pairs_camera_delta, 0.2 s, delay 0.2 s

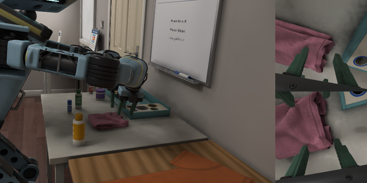R -57 96 1158, -27 88 38, 91 10 41, 50. L -95 70 1243, -7 100 -5, 91 9 41, 50. Base. Camera 1248, 7 -96 -26

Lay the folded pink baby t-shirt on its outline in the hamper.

R: position x=+1 y=+12 z=+5 rotation rx=-1.0 ry=-0.7 rz=+2.3 | L: position x=+1 y=+12 z=+3 rotation rx=-0.8 ry=-0.7 rz=+2.2 | base forward=+0 left=+0 turn_left=+0.0
